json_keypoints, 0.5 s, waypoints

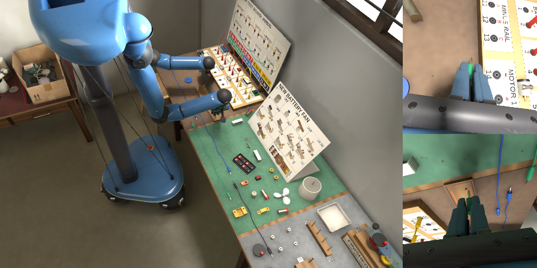R 437 -201 81, 2 37 -93, -100 4 0, 10. L 535 201 46, 17 66 -73, 98 -15 10, 10. Base. Camera -54 -1194 1339, 23 56 -80, 93 -37 0
{"right": {"points": [435.5, -246.0, 192.6, 452.6, -201.8, 81.3, 422.3, -200.5, 81.3]}, "left": {"points": [514.5, 121.7, 133.6, 550.2, 198.3, 47.1, 520.3, 202.7, 44.0]}, "base": [0.0, 0.0, 0.000]}

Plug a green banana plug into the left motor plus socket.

{"right": {"points": [428.7, -247.6, 219.0, 446.2, -201.3, 109.2, 426.0, -198.6, 109.0]}, "left": {"points": [510.3, 141.9, 193.7, 541.9, 184.5, 85.6, 523.0, 179.4, 80.0]}, "base": [0.1, 0.1, 0.000]}
